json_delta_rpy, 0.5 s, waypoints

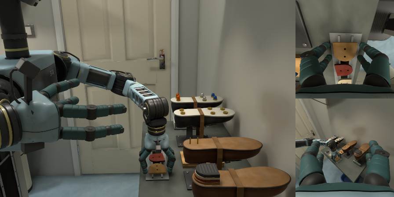R 323 -304 391, 68 73 -7, 72 -68 -17, 112, tips 19 -66 131, 19 66 131, -19 66 131, -19 -66 131. L 442 57 28, 0 0 -100, -100 -3 0, 68, tips 19 42 131, 19 -42 132, -19 -42 132, -19 42 132. Base. Camera 426 -735 541, -1 95 -31, 100 0 -3

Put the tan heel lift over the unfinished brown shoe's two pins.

{"right": {"position": {"x": -0.6, "y": 0.7, "z": 0.3}, "rotation": {"roll": -0.1, "pitch": -0.2, "yaw": 0.0}}, "left": {"position": {"x": 0.0, "y": 0.0, "z": -6.0}, "rotation": {"roll": 0.1, "pitch": 0.2, "yaw": 0.0}, "grip": 0.34, "thumb": {"thumb_x": 0.0, "thumb_y": -23.6, "thumb_z": -3.7}, "index": {"index_x": 0.0, "index_y": 32.3, "index_z": -6.4}, "middle": {"middle_x": 0.0, "middle_y": 29.9, "middle_z": -5.7}, "ring": {"ring_x": 0.0, "ring_y": -30.7, "ring_z": -5.7}}, "base": {"forward": -0.3, "left": 0.1, "turn_left": 0.0}}
